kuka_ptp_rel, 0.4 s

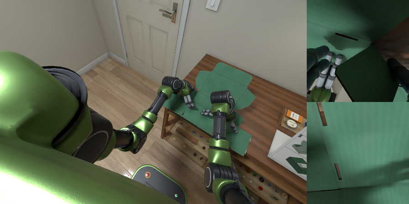R joints -21 23 82 -41 -113 -76, 584 -105 797, 10 0 -99, 8 100 1, 126, tips 0 -103 126, 12 103 128, -12 102 129. L joints 0 13 92 29 -58 -154, 630 74 832, 9 -71 -70, 98 20 -8, 89, tips 0 54 145, 12 -51 147, -12 -52 147. Torso joints 558. Base. Head 33 57. Camera 88 39 1550, 46 29 -84, 54 -84 0

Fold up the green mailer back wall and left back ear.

R: PTP_REL {A1 0.02, A2 0.01, A3 -0.05, A4 0.02, A5 0.03, A6 0.01}
L: PTP_REL {A1 -1.48, A2 -3.17, A3 2.91, A4 -3.63, A5 4.87, A6 3.46}
L: GRIP(88.3)
L: SET_middle({middle_x 0.0, middle_y -0.2, middle_z 1.0})
